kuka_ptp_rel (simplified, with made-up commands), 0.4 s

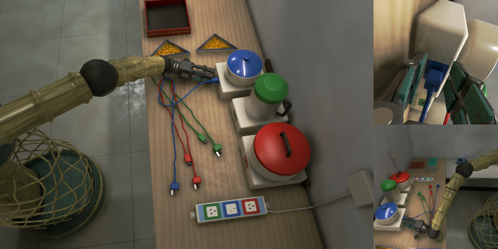R joints 89 -17 26 53 -134 -79 -134, 1011 73 51, 85 -52 -10, 8 -5 100, 38. Torso joints 696. Camera 661 -609 1092, 14 41 -90, 95 -32 1

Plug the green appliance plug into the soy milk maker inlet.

PTP_REL {A1 0.39, A2 -0.19, A3 -0.02, A4 1.09, A5 0.24, A6 -0.65, A7 0.56}
